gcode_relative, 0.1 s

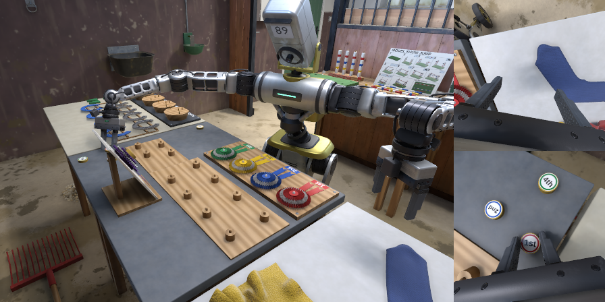R 524 -589 18, 39 19 -90, 44 -90 0, 35. L 412 429 131, 1 0 -100, 65 76 1, 95. Base. Camera 1080 432 537, -72 -53 -45, -59 81 0

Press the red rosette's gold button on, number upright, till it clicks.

T1 G91 G1 X-0.1 Y0.6 Z7.1 A0.0 B0.0 C0.0 S0.0
